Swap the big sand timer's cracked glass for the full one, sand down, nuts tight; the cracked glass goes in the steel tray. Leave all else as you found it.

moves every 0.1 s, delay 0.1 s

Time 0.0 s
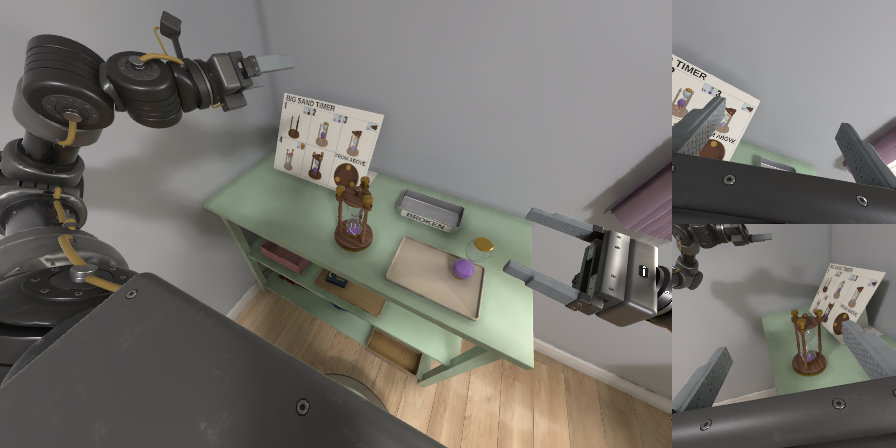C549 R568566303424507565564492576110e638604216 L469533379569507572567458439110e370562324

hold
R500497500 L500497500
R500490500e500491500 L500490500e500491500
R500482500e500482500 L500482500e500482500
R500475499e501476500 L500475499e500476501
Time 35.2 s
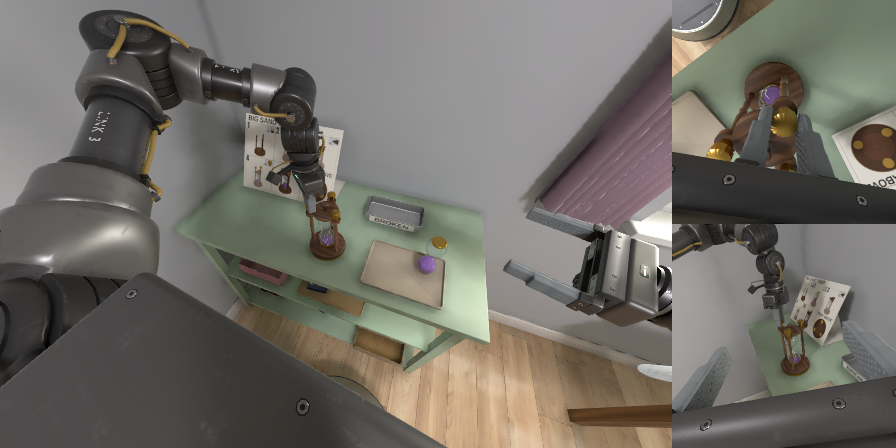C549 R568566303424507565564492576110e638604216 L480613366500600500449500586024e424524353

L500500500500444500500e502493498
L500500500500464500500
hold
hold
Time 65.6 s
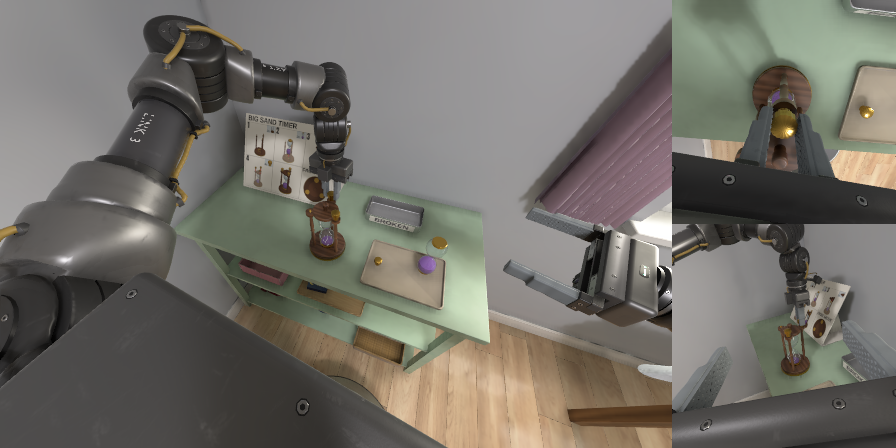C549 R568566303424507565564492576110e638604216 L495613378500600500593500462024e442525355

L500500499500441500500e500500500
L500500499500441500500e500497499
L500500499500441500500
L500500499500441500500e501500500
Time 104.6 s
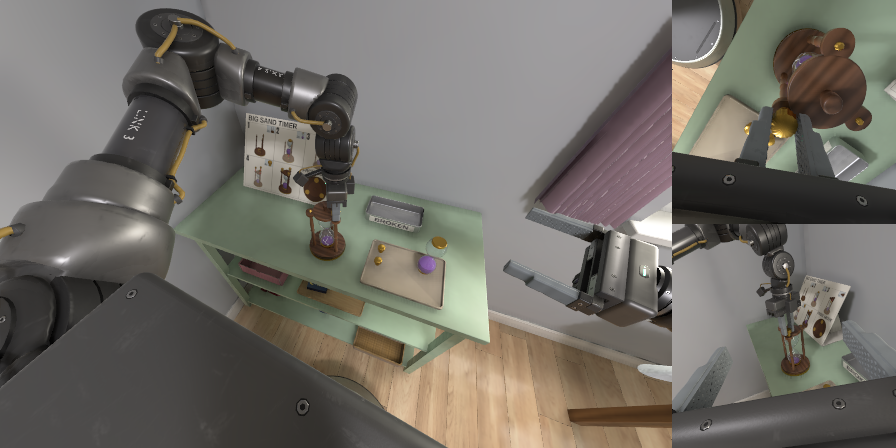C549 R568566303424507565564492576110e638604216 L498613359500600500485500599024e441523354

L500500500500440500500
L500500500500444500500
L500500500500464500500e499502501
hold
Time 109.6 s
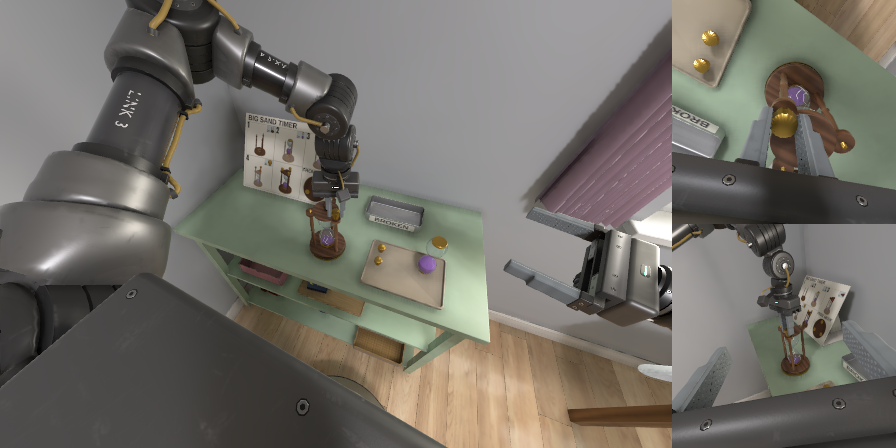C549 R568566303424507565564492576110e638604217 L499613359500600500400500504024e445513350

L500500500500453500500e498504502
L500500500500442500500
L500500500500442500500
L500500500500441500500
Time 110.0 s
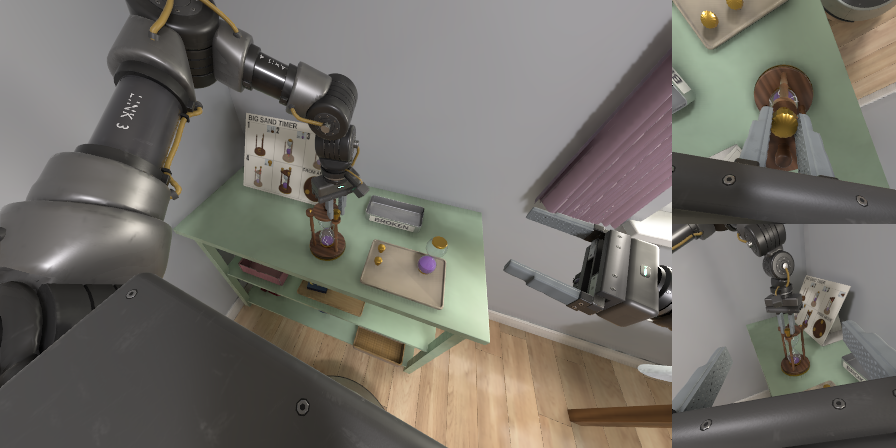C549 R568566303424507565564492576110e638604217 L499613359500600500416500445024e445514351

L500500500500441500500
L500500500500441500500e499505502
L500500500500441500500
L500500500500441500500
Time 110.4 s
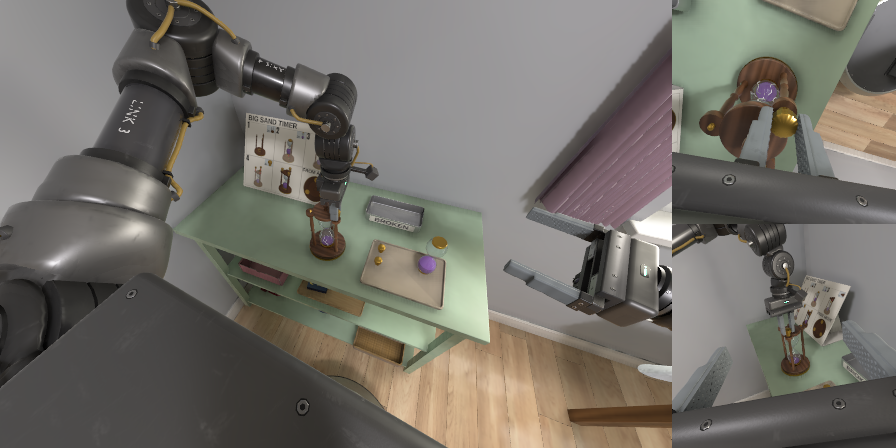C549 R568566303424507565564492576110e638604216 L499613359500600500485500401024e443518353

L500500500500441500500
L500500500500440500500
L500500500500441500500e499506502
L500500500500440500500
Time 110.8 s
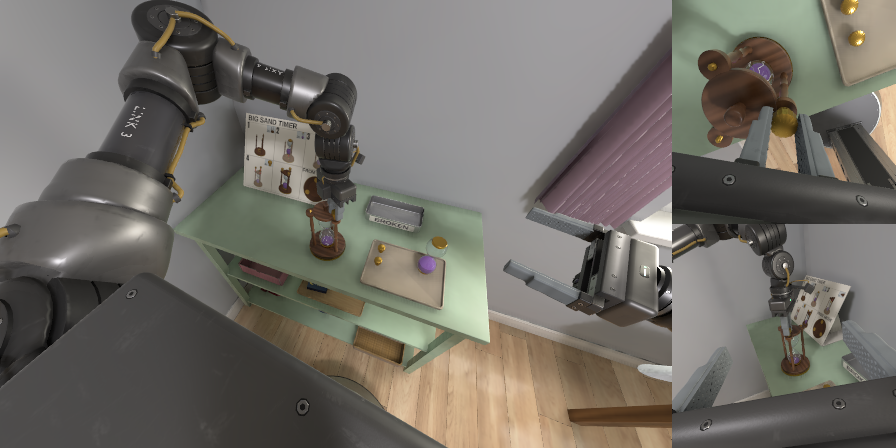C549 R568566303424507565564492576110e638604216 L498613359500600500563500422024e442521354

L500500500500441500500
L500500500500441500500e501500500
L500500500500441500500e502494498
L500500500500441500500
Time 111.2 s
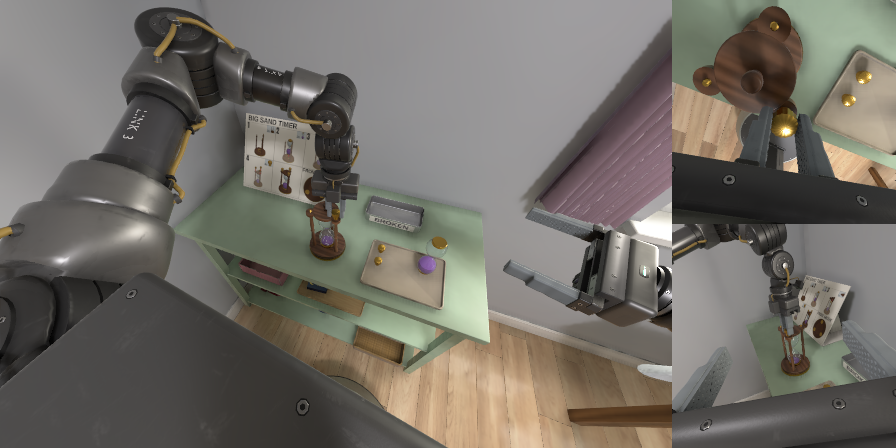C549 R568566303424507565564492576110e638604216 L499613358500600500600500495024e441523354

L500500500500441500500
L500500500500441500500e500500500
L500500500500441500500e503494498
L500500500500440500500
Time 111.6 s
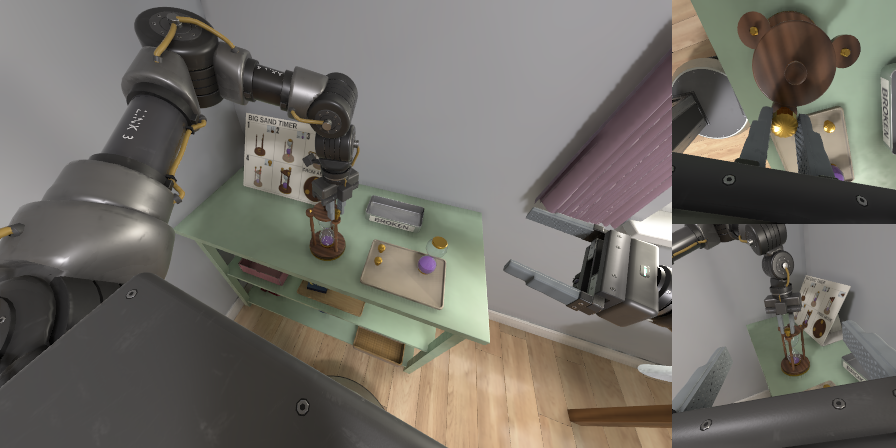C549 R568566303424507565564492576110e638604216 L499613358500600500571500570024e441523354

L500500500500440500500
L500500500500441500500e500500500
L500500500500441500500e501493498
L500500500500441500500
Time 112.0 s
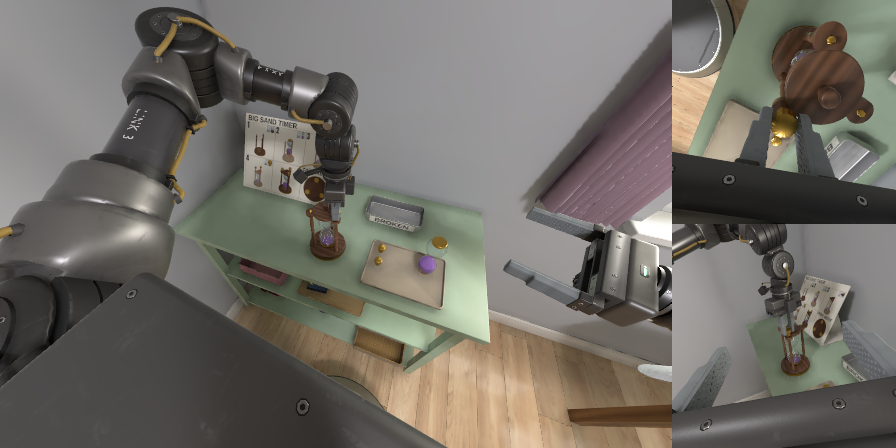C549 R568566303424507565564492576110e638604216 L499613358500600500495500600024e442523354

L500500500500441500500
L500500500500440500500e498506502
L500500500500444500500
L500500500500464500500
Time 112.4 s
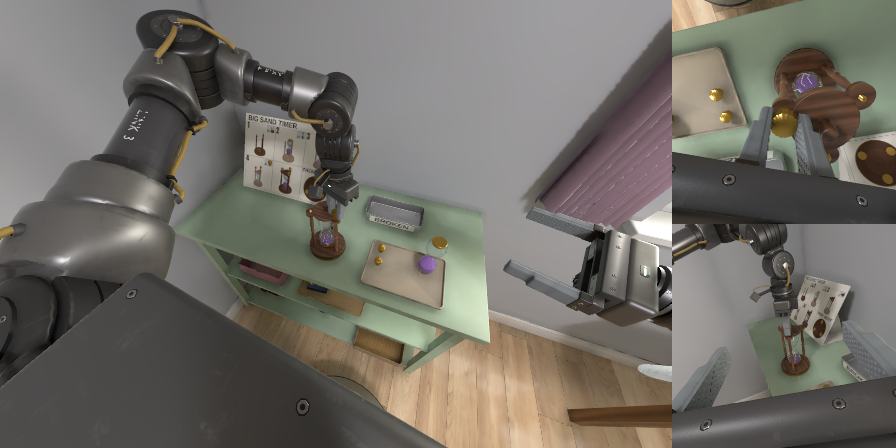C549 R568566303424507565564492576110e638604216 L499613358500600500423500564024e441523354

L500500500500485500500
hold
hold
L500500500500500500510
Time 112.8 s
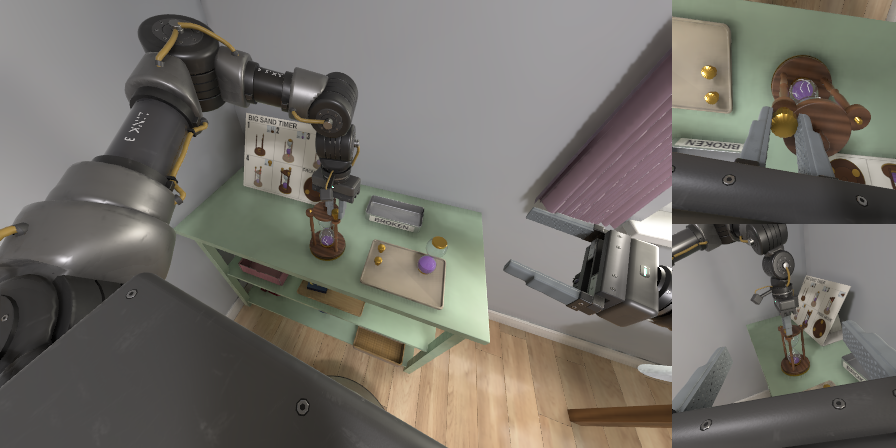C549 R568566303424507565564492576110e638604216 L499613359500600500411500545024e441525355

L500500500500500500508
hold
hold
L500500500500504500500
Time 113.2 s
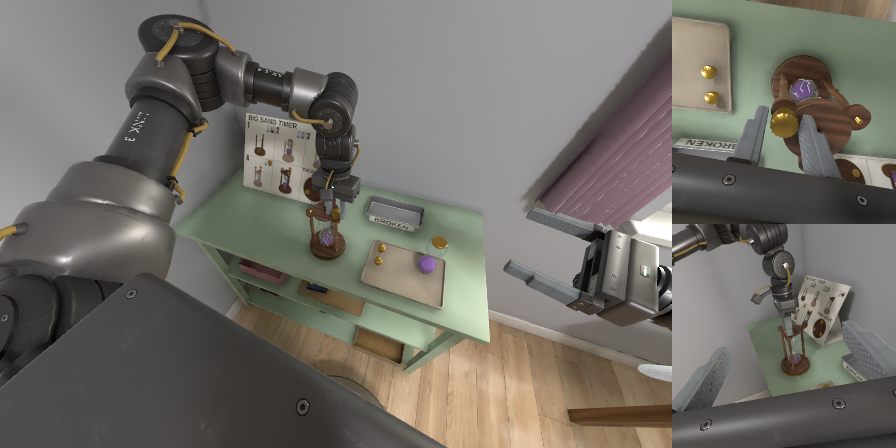C549 R568566303424507565564492576110e638604216 L499613359500600500411500545032e441525355

L500500500500522500500
L500500500500541500500e501493498
L500500499500553500500
L499499499500555500500
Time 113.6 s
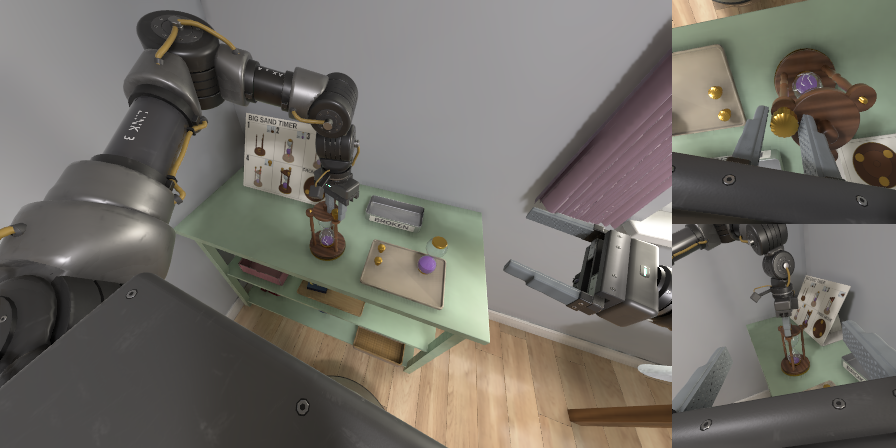C549 R568566303424507565564492576110e638604216 L499613359500600500434500575032e441524355

L500499500500555500500
L499500500500555500500e500493498
L500500500500556500500
L500500500500556500500e502491497
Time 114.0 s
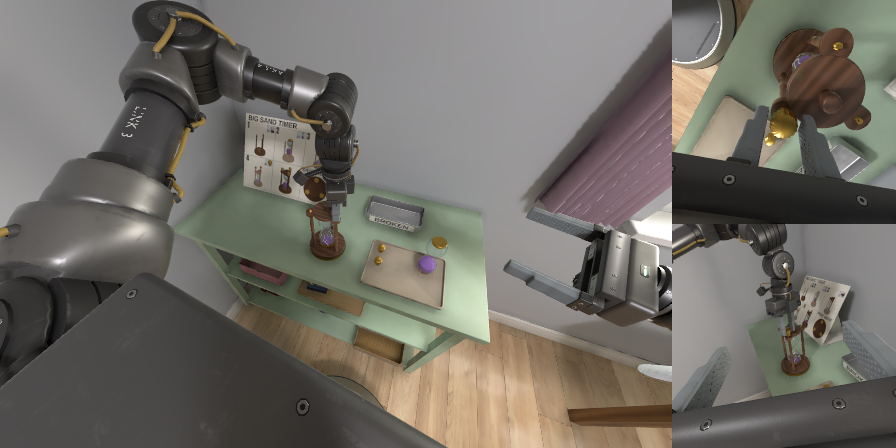C549 R568566303424507565564492576110e638604216 L498613359500600500506500600032e442521354

L500500500500556500500
L500500500500555500500
L500499500500555500500e502492497
L500500500500552500500
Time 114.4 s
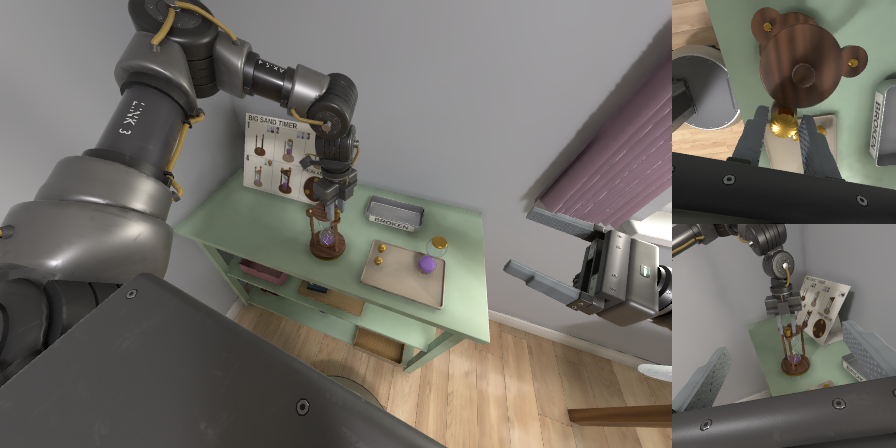C549 R568566303424507565564492576110e638604217 L499613359500600500575500566032e443518353

L500500500500533500500
L500500500500514500500
hold
L500500500500500500468
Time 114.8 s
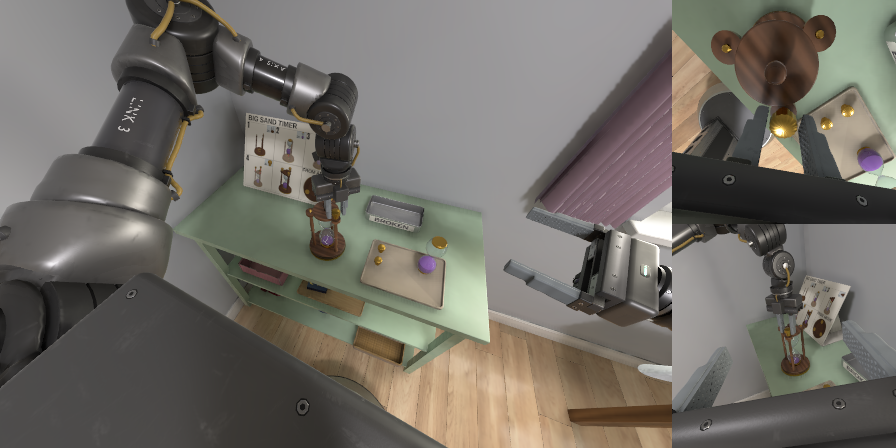C549 R568566303424507565564492576110e638604217 L499613359500600500595500532032e444516352

hold
hold
hold
hold
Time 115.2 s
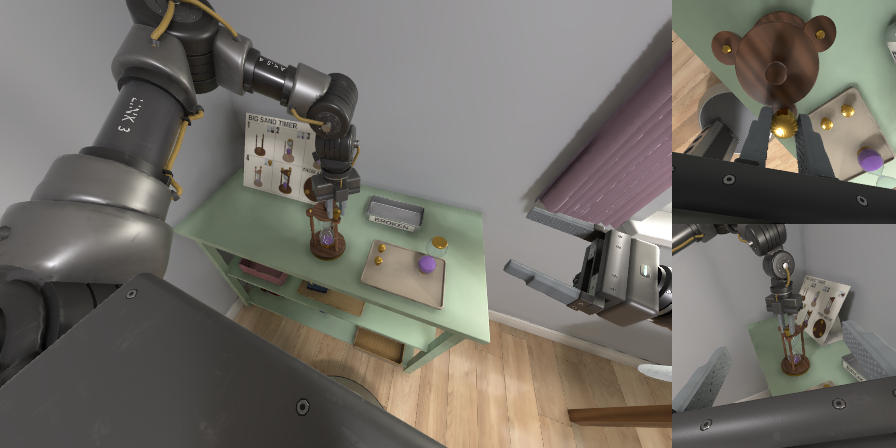C549 R568566303424507565564492576110e638604217 L499613359500600500595500532024e444516352

hold
L500500500500479500500
L500499500500457500500e497504502
L500499500500446500500
L500500500500445500500
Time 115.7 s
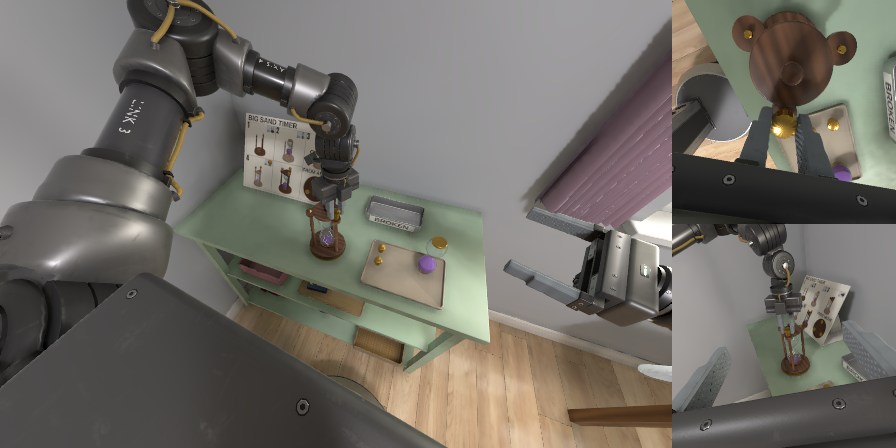C549 R568566303424507565564492576110e638604216 L498613359500600500576500565024e443518352

L500500500500446500500e497505502
L500499500500446500500
L500500500500445500500
L500500500500445500500
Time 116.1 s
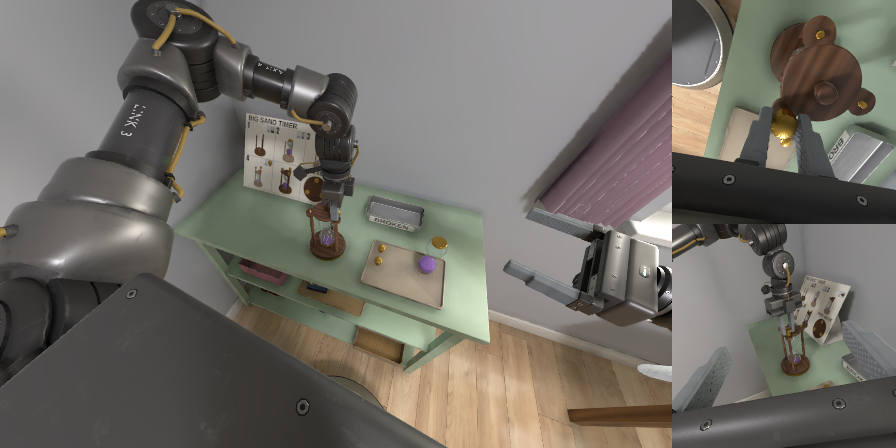C549 R568566303424507565564492576110e638604216 L498613359500600500509500600024e442520354

L500500500500446500500e499504501
L500500500500446500500
L500500500500445500500
L500499500500448500500
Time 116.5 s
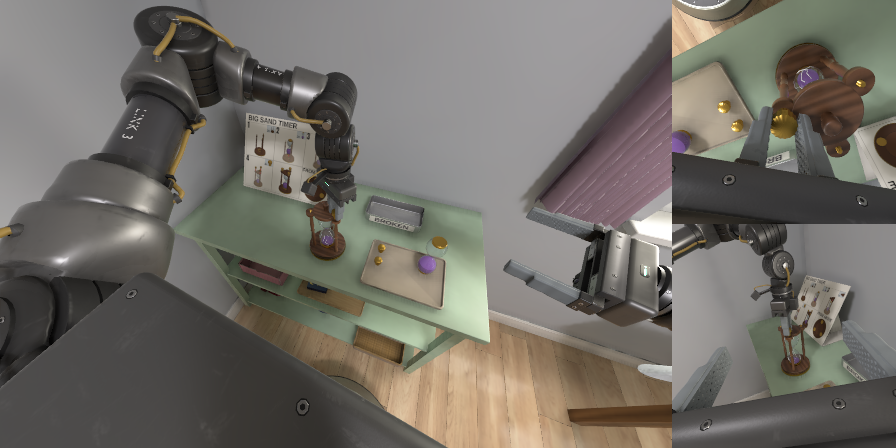C549 R568566303424507565564492576110e638604217 L498613359500600500438500578024e441523354

L500497500500466500500e501497499
L500494500
hold
L500498500500500500500
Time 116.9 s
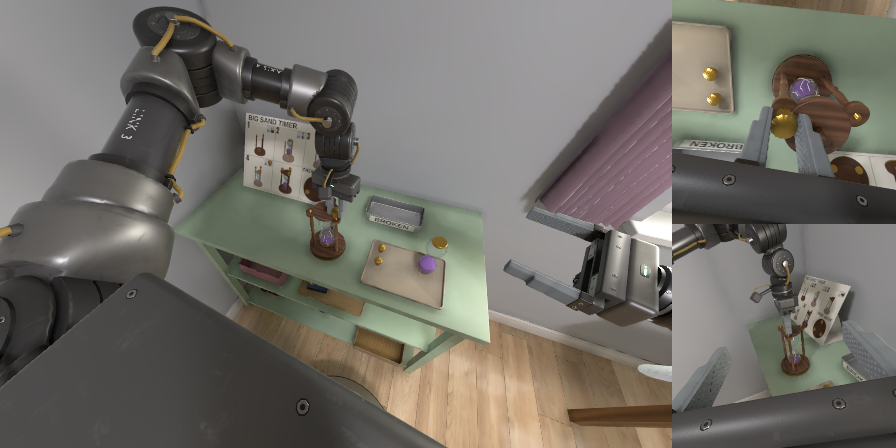C549 R568566303424507565564492576110e638604216 L499611359500600500412500548024e441523354

hold
hold
hold
L503495497500508500500
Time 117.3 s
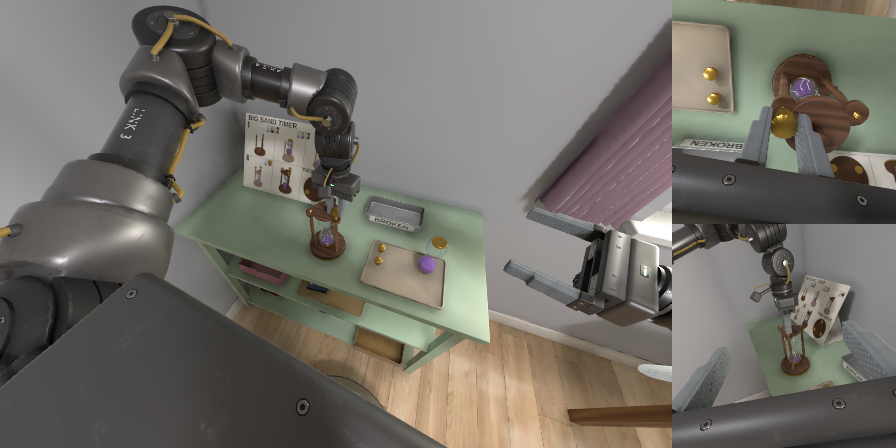C549 R568566303424507565564492576110e638604216 L498612359500600500412500548024e441522354

L507492494500518500500
L516497488500530500500e517492497
L523506482500538500500e526496498
L528513479500544500500e531502499
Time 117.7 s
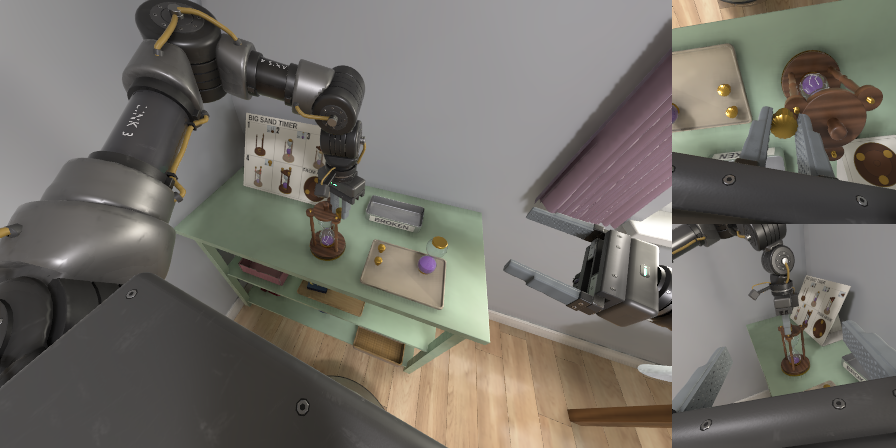C549 R568566303424507565564492576110e638604217 L503610355500600500431500572024e444520354

L528517479500546500500e532505499
L527521480500547500500e533507498
L525523481500547499500e533509497
L523525482500546499500e531512497
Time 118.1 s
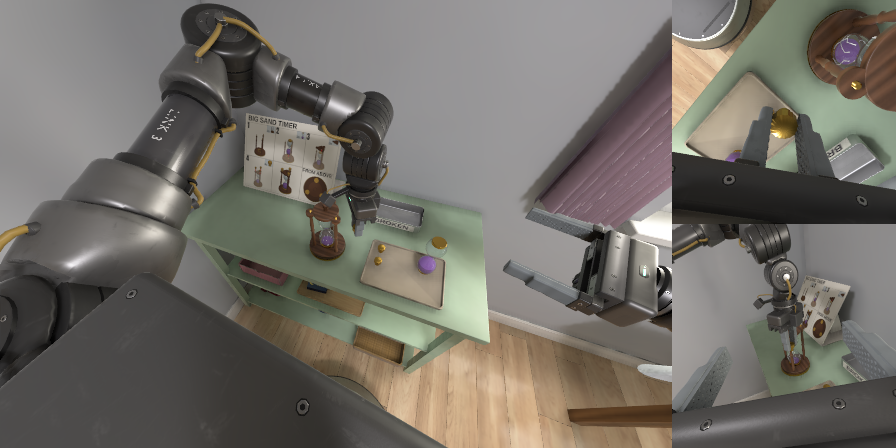C549 R568566303424507565564492576110e638604216 L514618347499600500489500599024e457522353

L522528483500547499500e531514496
L520530485501547500500
L518531486500547500500
L515533488500547499500
